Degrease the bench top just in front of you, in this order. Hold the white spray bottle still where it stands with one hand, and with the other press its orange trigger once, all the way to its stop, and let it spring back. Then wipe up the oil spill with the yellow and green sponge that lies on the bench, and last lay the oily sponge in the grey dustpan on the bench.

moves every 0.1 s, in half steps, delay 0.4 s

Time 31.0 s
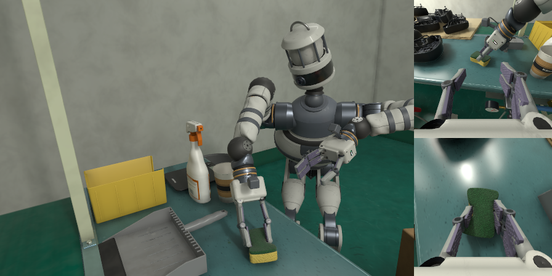C518 R520617408510581442401500484043e539540496 L567593437424537447443500582069e675556458

R443506477501512502500
R443500473501514502500
R457484475500512503500
R473464477501510502500
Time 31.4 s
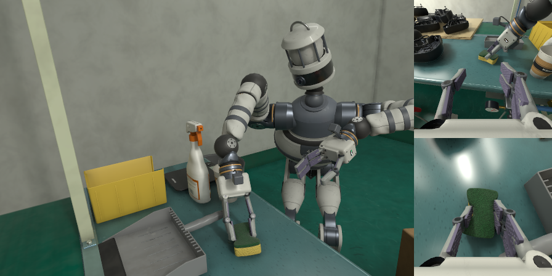C518 R513617412510581443401501484043e536538498 L567592438424537447443500582070e675556458

R494438482
R504420485500506503500
R502410489498514501500
R487416492500524500500
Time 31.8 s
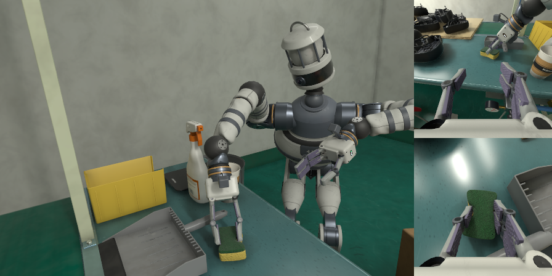C518 R504616408506582443400501492043e533544495 L566592437424537447443500582069e675556458

R469440495500532500500
R453468500500536500500
R441490501500538500500
R435494503500536500500
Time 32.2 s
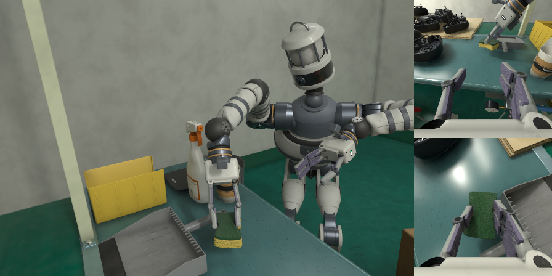C518 R504601405501582443400500499043e537543495 L566592437424537447443500582070e675556458

R437498502498530501500
R447498502498522501500
R468500501
hold
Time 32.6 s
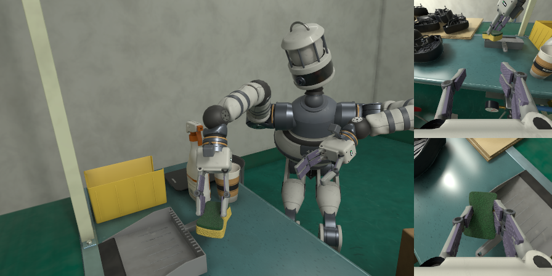C518 R494594405488582444402500522043e538543495 L566592437424537447443500582070e675556458

R497500500
hold
hold
R488500501498510501500
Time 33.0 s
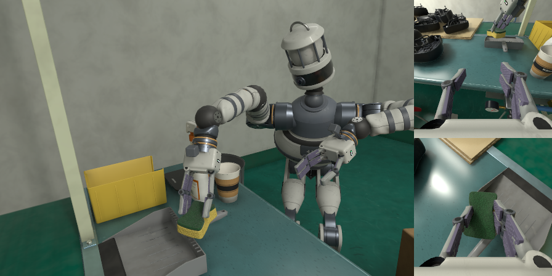C518 R486594406481582446406500534043e534547493 L566592437424537447443500582070e675556458

R474502505498520501500
R457506509498532501500
R448506511497538502500
R442508513497542502500
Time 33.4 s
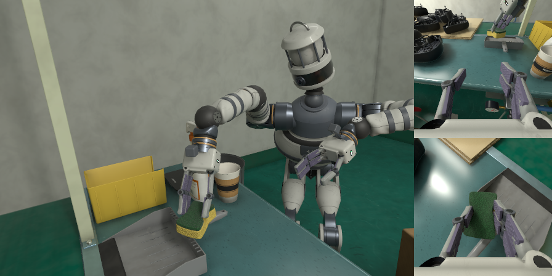C518 R485594406480582446406500534043e534547493 L566592437424537447443500582070e675556458

R439504512495542504500
R433506517495542504500
R435508516495542504500
R440528519496540505500
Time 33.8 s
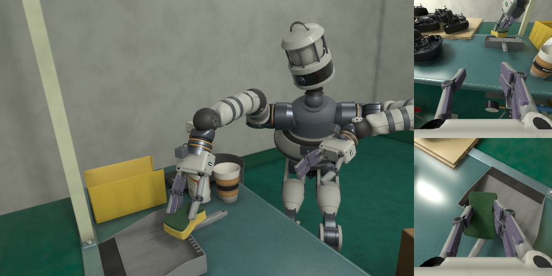C518 R477595407469581450415500553043e534550492 L566592437424537447443500582070e675556458

R450552519498538504500
R469570518500528503500
R488574514498516501500
R500566507498506501500
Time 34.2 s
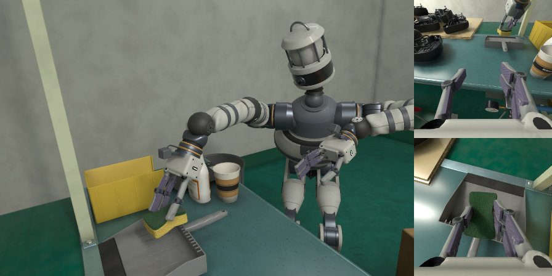C518 R464597411453579460436500577043e528559490 L566592437424537447443500582070e675556458

R501552504500502500537
R501532502
hold
R503502500
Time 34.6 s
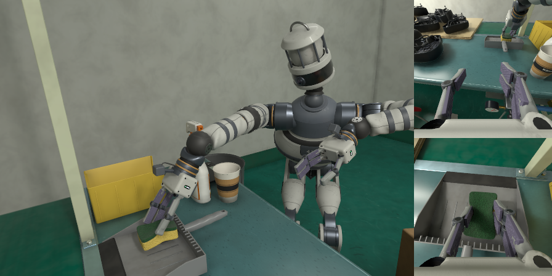C518 R460611414447578466447500585043e530565488 L566592437424537447443500582070e675556458

R500500500
hold
hold
hold
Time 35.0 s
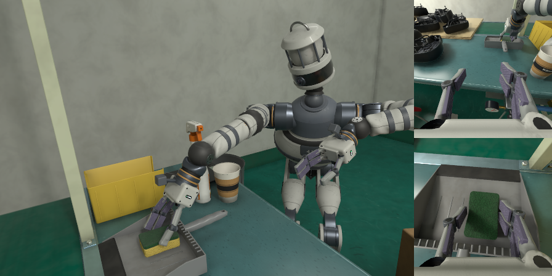C518 R460615414447578467447500585080e531566488 L566592437424537447443500582070e675556458

R508478504
R514452509e525458507
R523422515e534440510
R526406518e532438514
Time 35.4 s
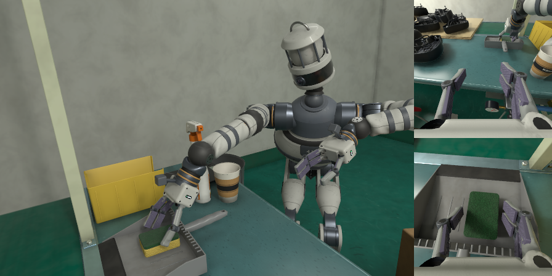C518 R460615414447578467447500585080e530566488 L566592437424537447443500582070e675556458

R527398517e527440517
R525398517
R519416513
R513440508
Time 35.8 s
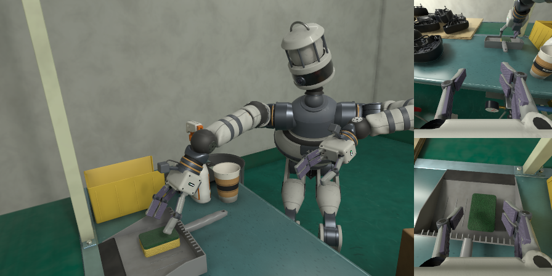C518 R463605416447578466447500585080e534560488 L566592437424537447443500582070e675556458

R506468505
hold
R500498500
hold
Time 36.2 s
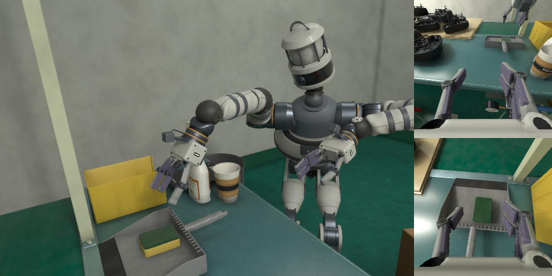C518 R468586419447578466447500585080e539549492 L566592437424537447443500582070e675556458

hold
hold
hold
hold
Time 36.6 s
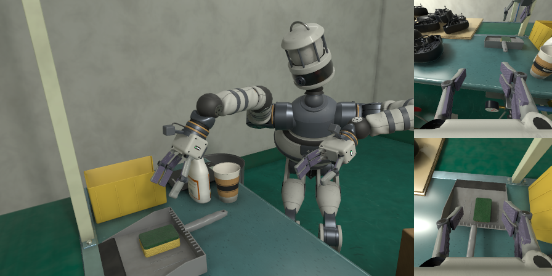C518 R468584419447578467447500585080e539548492 L566592437424537447443500582070e675556458

hold
hold
hold
hold
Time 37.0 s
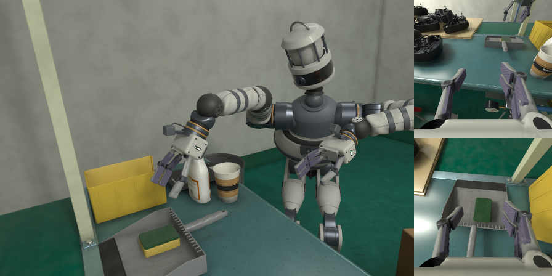C518 R468584419447578467447500585080e539548492 L566592437424537447443500582070e675556458

hold
hold
hold
hold
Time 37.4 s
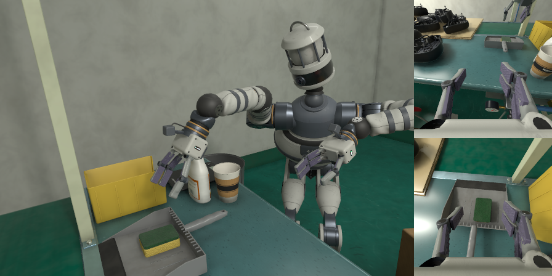C518 R468584419447578467447500585080e539548492 L566592437424537447443500582070e675556458

hold
hold
hold
hold
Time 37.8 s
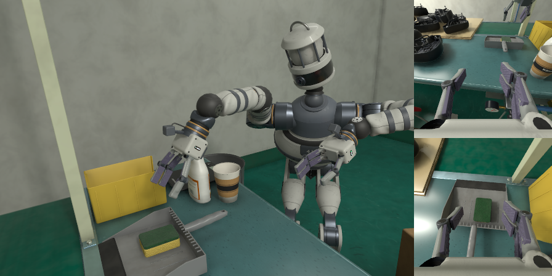C518 R468584419447578467447500585080e539548492 L566592437424537447443500582070e675556458

hold
hold
hold
hold
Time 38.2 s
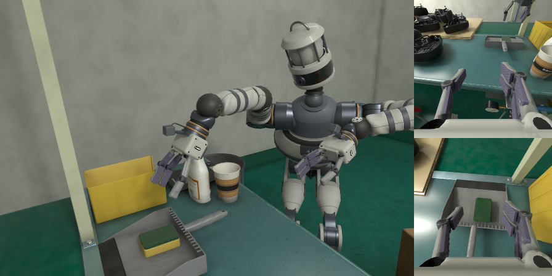C518 R468584419447578467447500585080e539548492 L566592437424537447443500582070e675556458

done
